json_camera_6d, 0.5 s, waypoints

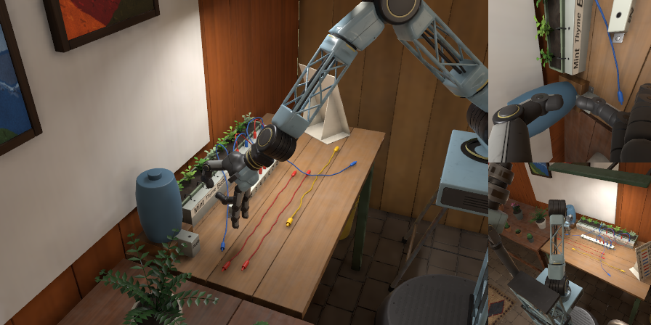R -94 87 1386, -65 50 57, 65 76 7, 20, tips 0 -23 158, 30 123 159, 0 21 160, -30 119 162. Base. Camera 1750, -3 -86 -51
{"arm": {"position": [-0.094, 0.087, 1.386], "rotation": [0.396, -0.414, 0.820, 0.647, 0.759, 0.071], "gripper": 0.020, "thumb": [0.000, -0.023, 0.158], "index": [0.030, 0.123, 0.159], "middle": [0.000, 0.021, 0.160], "ring": [-0.030, 0.119, 0.162]}, "base": [0.000, 0.000, 0.000]}

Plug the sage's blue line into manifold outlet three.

{"arm": {"position": [-0.097, 0.117, 1.373], "rotation": [0.063, -0.369, 0.927, 0.791, 0.585, 0.180], "gripper": 0.020, "thumb": [0.000, -0.023, 0.158], "index": [0.030, 0.126, 0.156], "middle": [0.000, 0.021, 0.160], "ring": [-0.030, 0.122, 0.159]}, "base": [0.000, 0.000, 0.000]}
